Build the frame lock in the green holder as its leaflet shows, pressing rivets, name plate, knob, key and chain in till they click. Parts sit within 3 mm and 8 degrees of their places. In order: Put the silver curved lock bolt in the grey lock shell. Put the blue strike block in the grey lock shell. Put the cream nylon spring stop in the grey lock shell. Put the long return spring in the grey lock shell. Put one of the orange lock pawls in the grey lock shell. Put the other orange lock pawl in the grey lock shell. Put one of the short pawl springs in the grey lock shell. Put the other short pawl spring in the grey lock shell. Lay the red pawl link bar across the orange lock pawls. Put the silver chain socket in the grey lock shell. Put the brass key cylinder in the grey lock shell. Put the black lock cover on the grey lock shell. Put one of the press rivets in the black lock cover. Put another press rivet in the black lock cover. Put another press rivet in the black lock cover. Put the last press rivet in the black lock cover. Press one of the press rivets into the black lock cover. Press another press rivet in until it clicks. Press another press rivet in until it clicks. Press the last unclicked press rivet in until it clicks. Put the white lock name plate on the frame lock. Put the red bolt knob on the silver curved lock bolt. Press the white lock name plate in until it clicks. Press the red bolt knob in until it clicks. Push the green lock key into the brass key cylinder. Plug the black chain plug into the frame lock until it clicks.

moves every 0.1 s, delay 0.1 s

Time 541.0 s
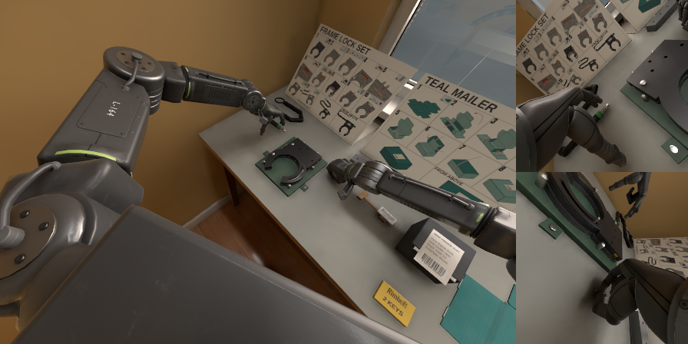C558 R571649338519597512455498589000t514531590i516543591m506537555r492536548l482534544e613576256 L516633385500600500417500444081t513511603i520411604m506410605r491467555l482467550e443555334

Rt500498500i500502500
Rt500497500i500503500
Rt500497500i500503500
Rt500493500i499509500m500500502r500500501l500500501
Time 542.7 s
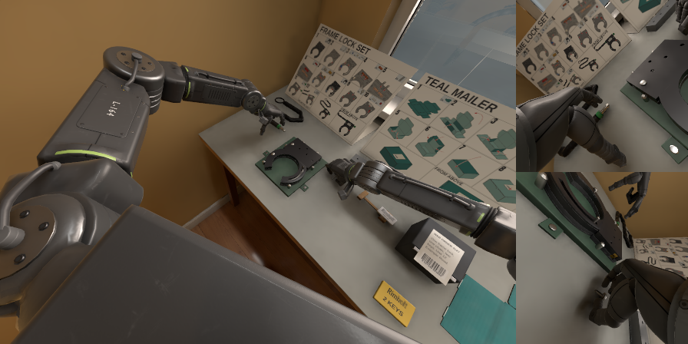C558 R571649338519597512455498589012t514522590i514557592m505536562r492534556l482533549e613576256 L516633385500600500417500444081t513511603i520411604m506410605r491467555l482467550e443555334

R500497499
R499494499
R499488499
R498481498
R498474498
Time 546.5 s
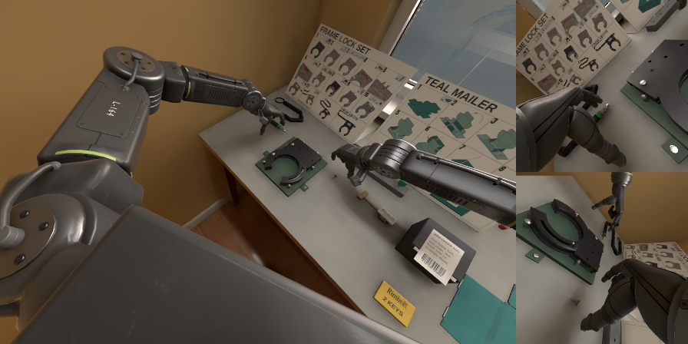C558 R571629337514599509455498589044t513499605i513574605m505537563r492534556l482533550e617564255 L516633385500600500417500444081t513511603i520411604m506410605r491467555l482467550e443555334

R515502505491500518500t500512500i500488500
R515505506491500519500t500512500i500489500
R514508505491500519500t500510500i500495500
R511511504491500519500t500509500i500497500
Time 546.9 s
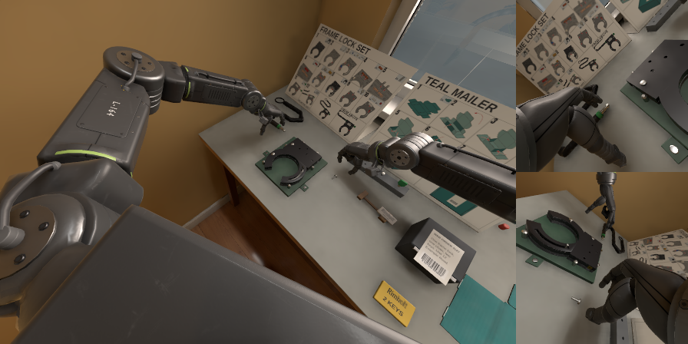C558 R575630339495600499455499589023t513513605i513560605m505537563r492534556l482533550e617563254 L516633385500600500417500444081t513511603i520411604m506410605r491467555l482467550e443555334

R507514502490500520500t500501499i500495499m500500499r500500499l500500499
R505516501490500520500t500500499i500499500m500500499r500500499l500499500
R503517501491500519500t500501500i500499500m501500500
R502516501492500518500t500506499i500496499m500500499l500500499
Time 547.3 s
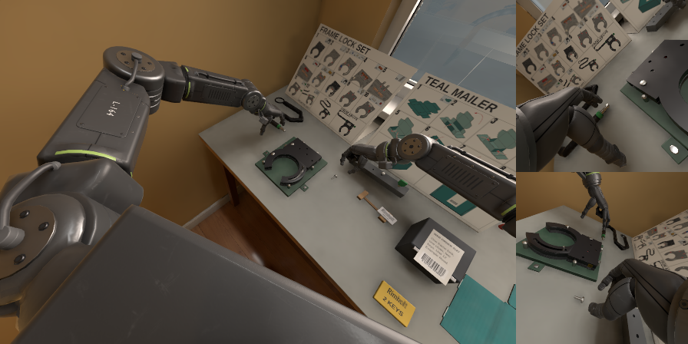C558 R577634340473595487455500589015t513518604i513556605m505536562r492534555l482533550e614572256 L516633385500600500417500444081t513511603i520411604m506410605r491467555l482467550e443555334

R502516500492500516500t500501500i499500500m500500501r500500501l500501500
R502513500493500514500t500501500i500499500
R501511499495500511500t500504499i500496499m500500499r500500499l500500499
R500507499496500508500t500500501i500499500m500501500r499500500l500499500
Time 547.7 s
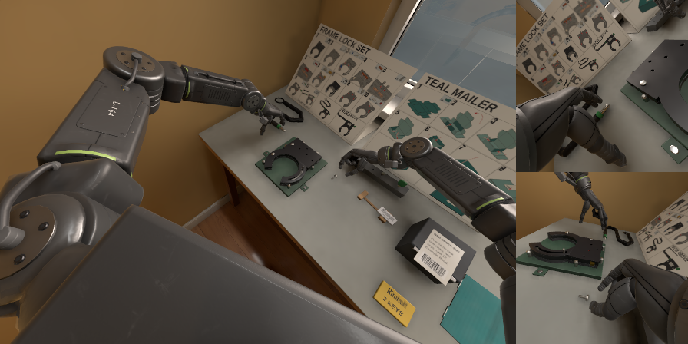C558 R578640340455586478455499589012t513521604i513555605m505536562r492534556l482533550e609579259 L516633385500600500417500444081t513511603i520411604m506410605r491467555l482467550e443555334

R500505499498500505500i500503501m500500501r499500500
Rm500500501r500500501l500500501
Ri500503500
hold
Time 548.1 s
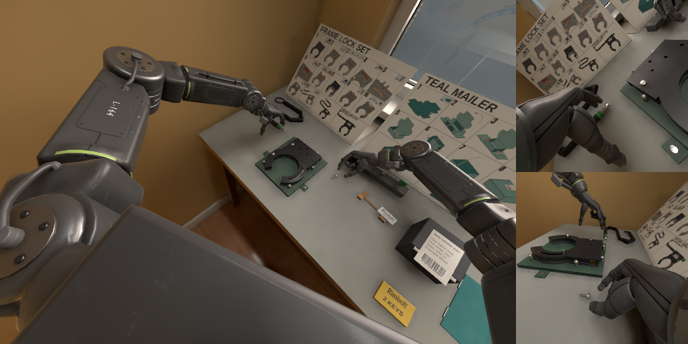C558 R578642340448582475455499589012t513521605i513556606m505537563r491534555l482533550e605582261 L516633385500600500417500444081t513511603i520411604m506410605r491467555l482467550e443555334

hold
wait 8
R495500497499498501500
R491502496499496501500
R487507496499495500500
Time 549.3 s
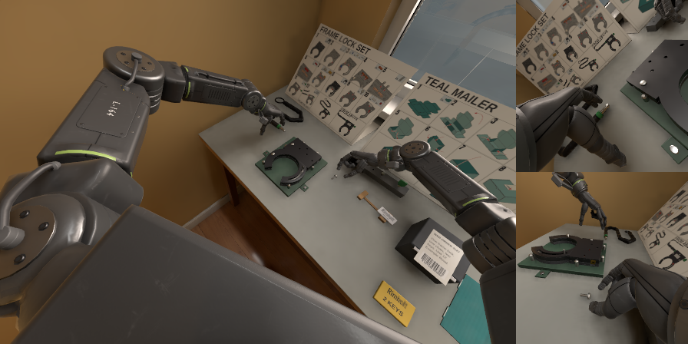C558 R577642340448581474454499589013t513521605i513557605m505537562r492534556l482533550e605582262 L516633385500600500417500444081t513511603i520411604m506410605r491467555l482467550e443555334

R486510496499495500500
R489511497500496500500
R494509498
hold
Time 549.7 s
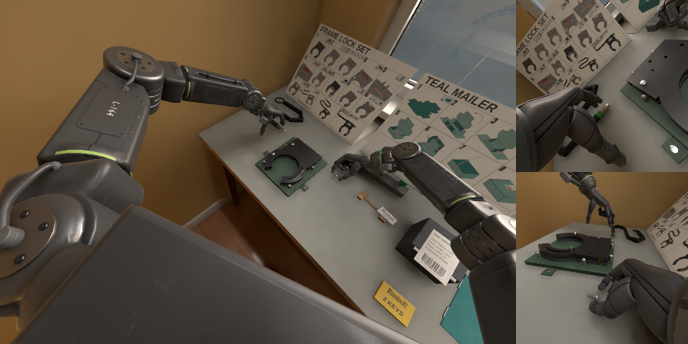C558 R573645339449581471450500586013t513521605i513557605m505537562r492534556l482533550e602584263 L516633385500600500417500444081t513511603i520411604m506410605r491467555l482467550e443555334

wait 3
Rt499501499
hold
hold
R500500498500500500500t498501500
hold
hold
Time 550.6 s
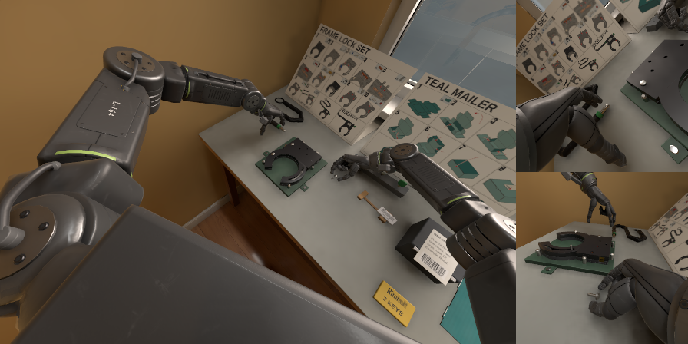C558 R573646339450581470449500586013t513522604i513557605m505537562r492534556l482533550e601585264 L516633385500600500417500444081t513511603i520411604m506410605r491467555l482467550e443555334

hold
hold
hold
Rt497501500
hold
hold
hold
Rt497500500
R499501499
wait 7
Rt496501499
hold
hold
Rt496501500
hold
hold
hold
hold
Rt496502500
hold
hold
hold
hold
hold
Rt496501499
hold
hold
hold
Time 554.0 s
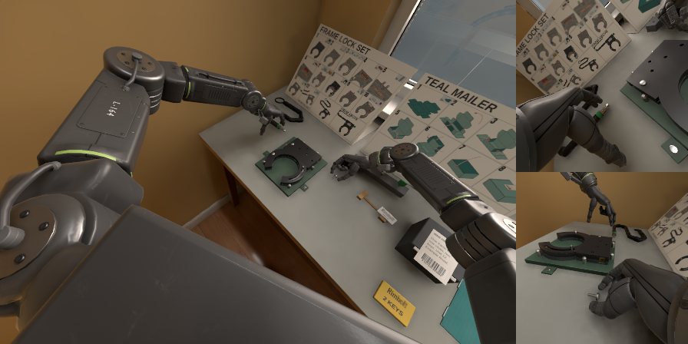C558 R573646339450581470449500586013t513521604i513557605m505537562r492534556l482533550e601585265 L516633385500600500417500444081t513511603i520411604m506410605r491467555l482467550e443555334

R500500499
R501499499t496502499
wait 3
Rt498500500
hold
Rt499499501
hold
hold
Rt500501500i499499500
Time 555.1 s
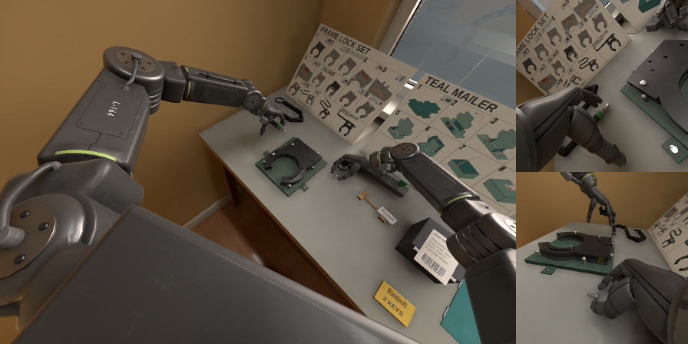C558 R573646339450581470449500586011t511523604i513557605m505537562r492534556l482533550e601585264 L516633385500600500417500444081t513511603i520411604m506410605r491467555l482467550e443555334

Rt501504500i500496500
hold
Rt501504500i500496500
Rt500504500i500496500
Rt500504500i500496500
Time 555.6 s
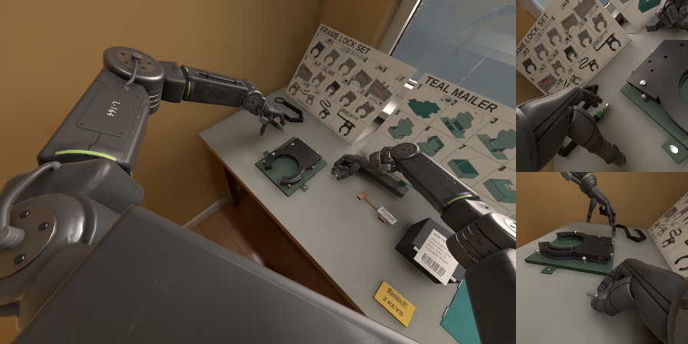C558 R573646339450581470449500586005t513527604i513553605m505537562r492534556l482533550e601585264 L516633385500600500417500444081t513511603i520411604m506410605r491467555l482467550e443555334

Rt500504500i501496500
Rt500505500i501496500
Rt500502499i500498499
Rt500506498i500495498m500500498r500500498l501500498
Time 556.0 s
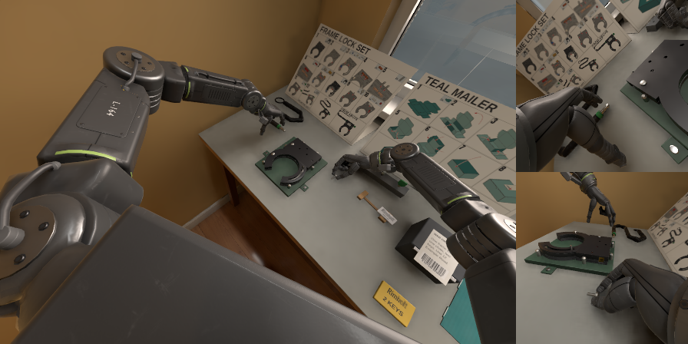C558 R573646339450581470449500586001t513530605i514550606m505537562r492534556l482533550e601585264 L516633385500600500417500444081t513511603i520411604m506410605r491467555l482467550e443555334

Rt500504498i500496498m500500497
Rt500506499i501495499r500500497
Rm500500497l500500498
Rr500500498
hold
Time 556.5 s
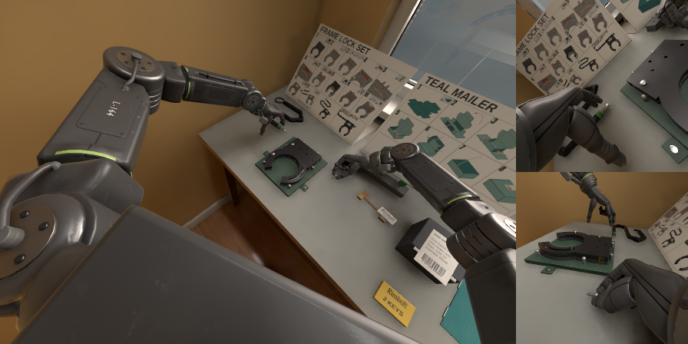C558 R573646339450581470449500586000t513530605i513550605m506537559r492534553l482533547e601585264 L516633385500600500417500444081t513511603i520411604m506410605r491467555l482467550e443555334

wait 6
R499498498
R499497498
R500495498
R500494499
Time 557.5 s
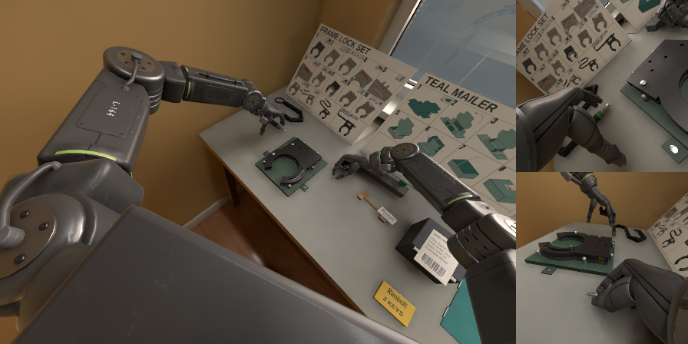C558 R573646339450581470449500586000t513530605i513550605m506537558r492533552l482533547e601585264 L516633385500600500417500444081t513511603i520411604m506410605r491467555l482467550e443555334

R499492499e502494502
R499491499
R500488499
R500488498
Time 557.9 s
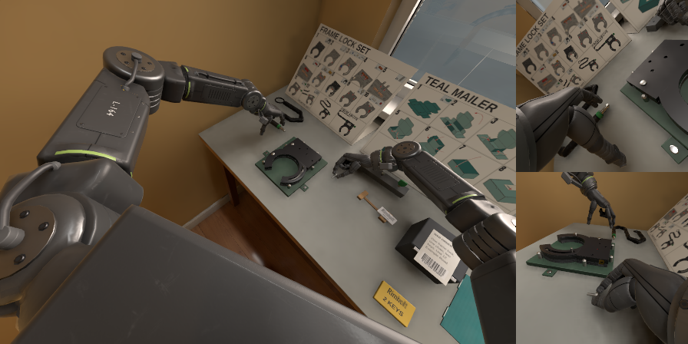C558 R573643339450581471449500586000t513530605i513550605m506537558r492533552l482533547e603583264 L516633385500600500417500444081t513511603i520411604m506410605r491467555l482467550e443555334

R500490498
hold
hold
hold
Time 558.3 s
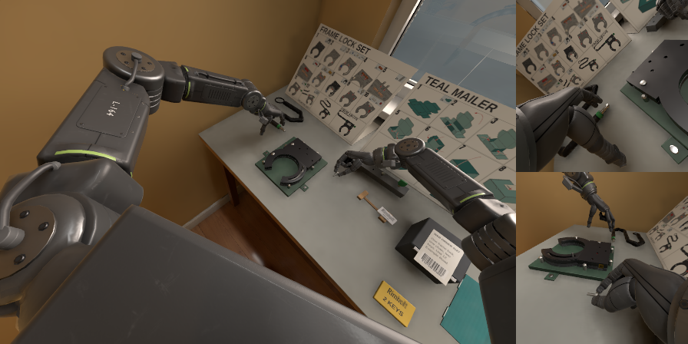C558 R573640339450581470449500586000t513530605i513550605m506537558r492533552l482533547e605581263 L516633385500600500417500444081t513511603i520411604m506410605r491467555l482467550e443555334

hold
hold
Rt501505498m500500499r500501499l500501499
hold
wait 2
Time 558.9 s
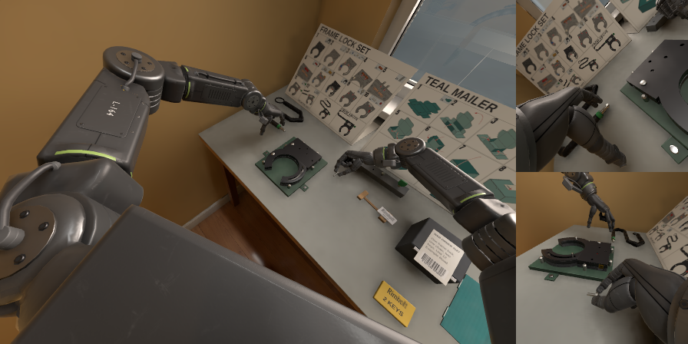C558 R573640339449581470449500586000t513530605i513550605m506537557r492534551l482534546e605581263 L516633385500600500417500444081t513511603i520411604m506410605r491467555l482467550e443555334

hold
hold
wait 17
R499495499500500499500
R498490499501500498500
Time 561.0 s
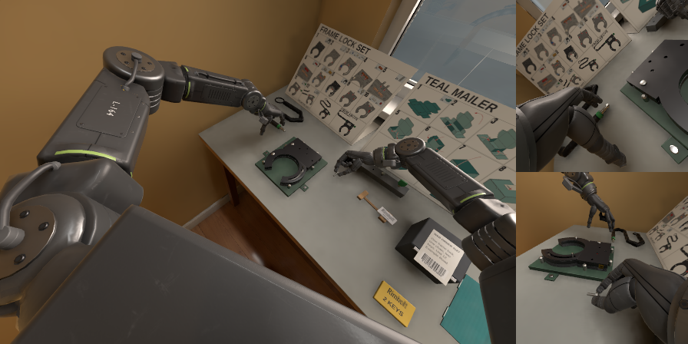C558 R573640339449581470449500586000t513530604i513550605m506537557r492534551l482534546e605581263 L516633385500600500417500444081t513511603i520411604m506410605r491467555l482467550e443555334

R497485500504499495500
R496483502506498492500
R493481503509497488500t502505499
R491480505511497485500
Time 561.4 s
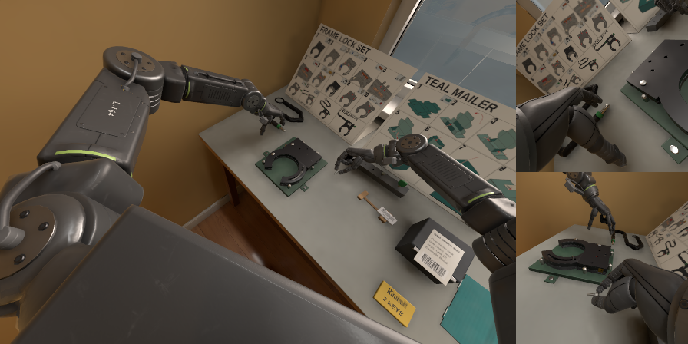C558 R572637339454584473448499586000t513530604i513550605m506537557r492534551l482534546e607579261 L516633385500600500417500444081t513511603i520411604m506410605r491467555l482467550e443555334

R488482506512497483500
R486485508513497482500e506477504
R484489511513497482500
R482493512513497482500
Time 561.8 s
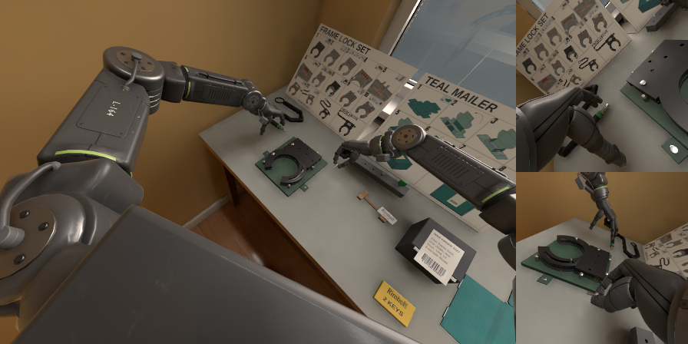C558 R570631342472594483445499584000t515530605i513550605m506537557r492534551l482534546e611572261 L516633385500600500417500444081t513511603i520411604m506410605r491467555l482467550e443555334

R481496513513497483500
R480497513514497483500t499504499
R481498513514497483500
R481498513514497483500
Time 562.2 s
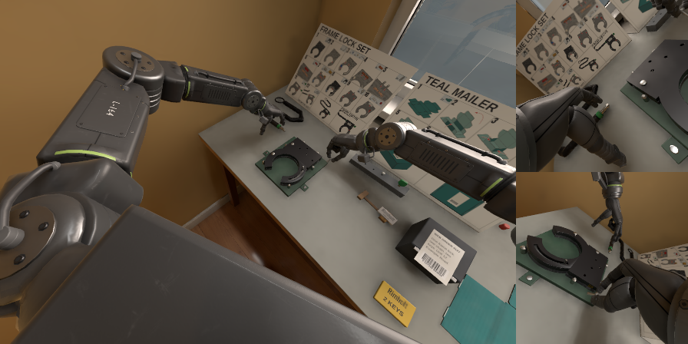C558 R564630347492600497442498581000t515530605i513550605m506537557r492534551l482534546e610565264 L516633385500600500417500444081t513511603i520411604m506410605r491467555l482467550e443554334

R481499513515497483500
R480499513515497483500e484492518
R481499513515497483500
R481499513515497483500
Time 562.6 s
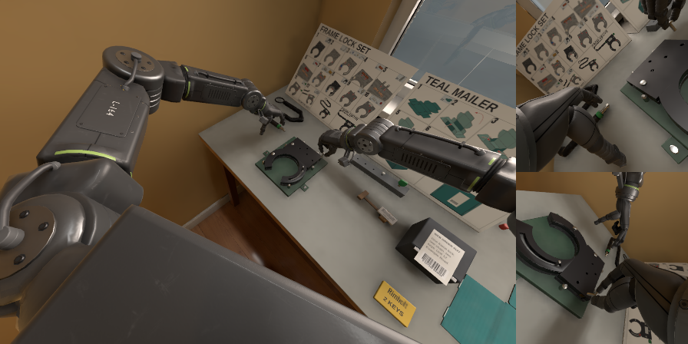C558 R559630353512598514439496579001t514530605i513550605m506537557r492534551l482534546e606561270 L516633385500600500417500444081t513511603i520411604m506410605r491467555l482467550e443554334

R481500513515497483500
R482502513516497484500
R483503512515498485500
R485505510514498487500t500506498
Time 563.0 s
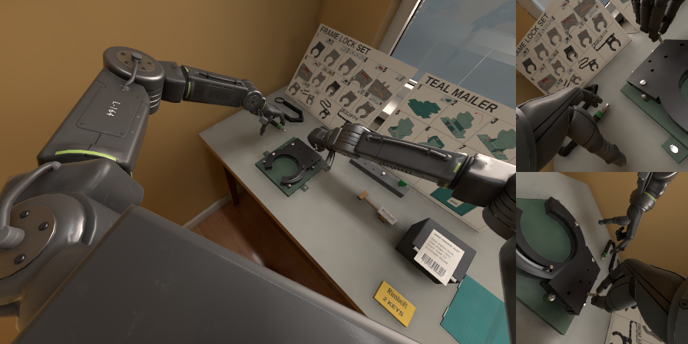C558 R553630358530591530435496576001t514530605i513550605m506537557r492534551l482534546e601564274 L516633385500600500417500444081t513511603i520411604m506410605r491467555l482467550e443555334

R488505508512498489500t500507498i500494498r500501499
R491505506510499491500m500500499
R493503504507499493500t501505498
R495502503505499495500i501495499
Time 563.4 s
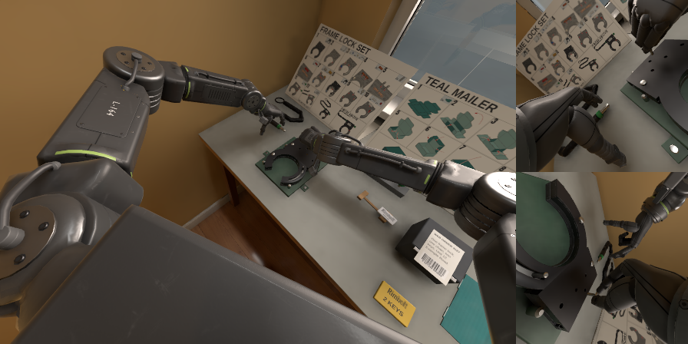C558 R549632362541580543433494574000t513531605i513550605m506537557r492535550l482534546e596570275 L516633385500600500417500444081t513511603i520411604m506410605r491467555l482467550e443555334

Rt500505499
Rm500500501
hold
hold
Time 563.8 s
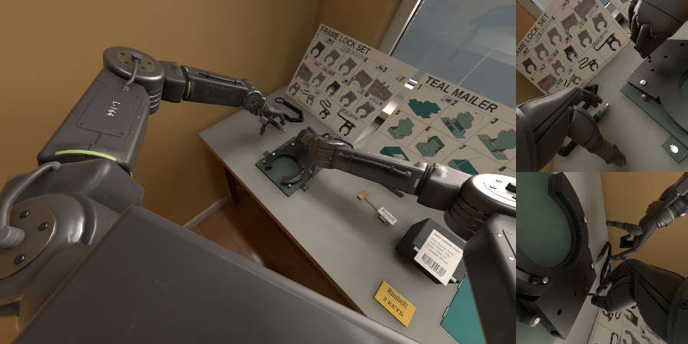C558 R548632363544577547432494573000t514530605i513550606m506537556r492535550l482534546e595572276 L516633385500600500417500444081t513511603i520411604m506410605r491467555l482467550e443555334

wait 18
R500500499
R501501500
R500502500
R500502499
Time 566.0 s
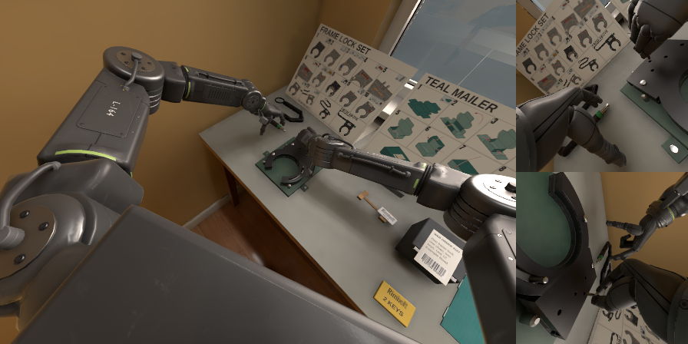C558 R548632363544577547432494573000t513531605i513550606m506537557r492535550l482534546e594572276 L516633385500600500417500444081t513511603i520411604m506410605r491467555l482467550e443555334

R500502499
R501502499
R501503499
hold
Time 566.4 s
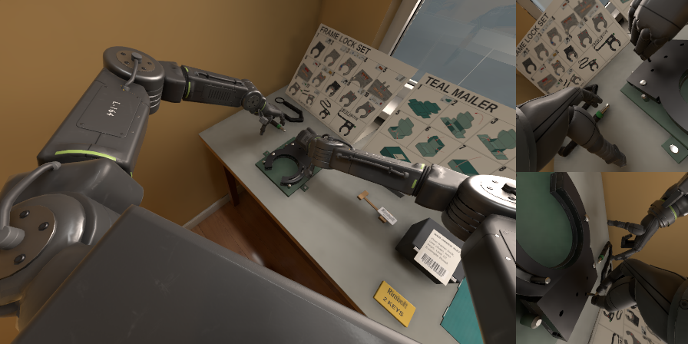C558 R548633363544577547432494573000t513531605i513550606m506537557r492535550l482534546e594573276 L516633385500600500417500444081t513511603i520411604m506410605r491467555l482467550e443555334

hold
R500500498
hold
hold
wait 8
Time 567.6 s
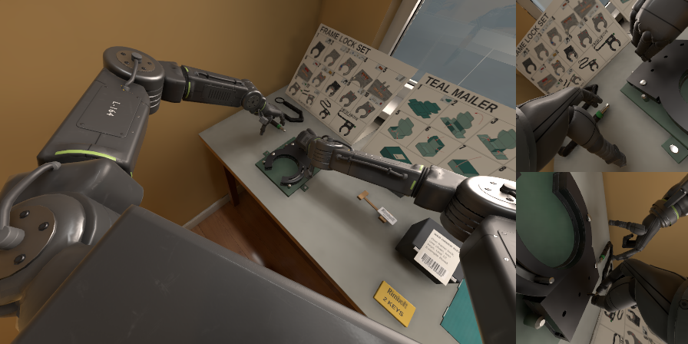C558 R548634363544577547432494573000t513531605i513550606m506537557r492535550l482534546e594574276 L516633385500600500417500444081t513511603i520411604m506410605r491467555l482467550e443555334

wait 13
R500500499
R500501499
R500502499
R500503499
R500503499
R500503499
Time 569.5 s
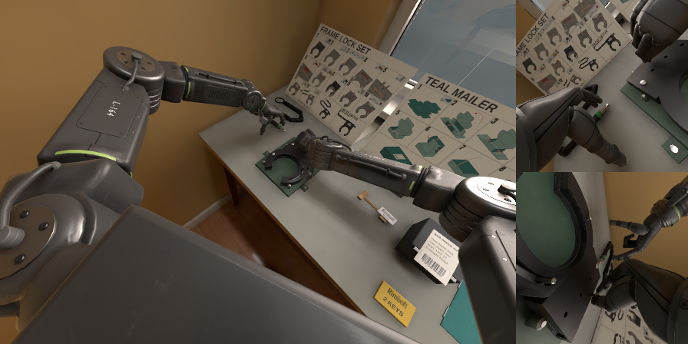C558 R548635363544577547432494573000t513531605i513550606m506537557r492535550l482534546e594574276 L516633385500600500417500444081t513511603i520411604m506410605r491467555l482467550e443555334

hold
hold
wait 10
Rt500504499
Rt500501499i500498499
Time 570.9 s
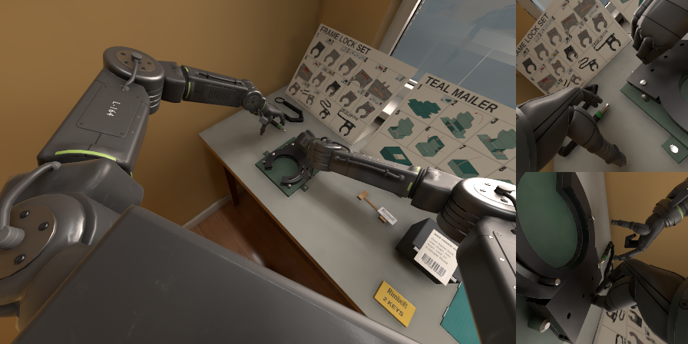C558 R548636363544577547432494573000t513531605i513550606m506537557r492535550l482534546e593575276 L516633385500600500417500444081t513511603i520411604m506410605r491467555l482467550e443555334

Rt500499500i500501500
Rt500499500
Rt500499500i500502500
Rt500498500i500503500
